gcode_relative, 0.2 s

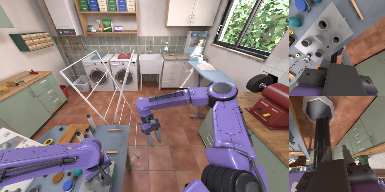R 338 -239 227, -62 0 -79, 0 -100 0, 36. L 360 40 180, 0 0 -100, 16 -99 0, 35. Base. Camera 123 -44 746, 69 -41 -59, -51 -86 0

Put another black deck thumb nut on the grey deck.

M100 (base) 24.2 1.2 6.5
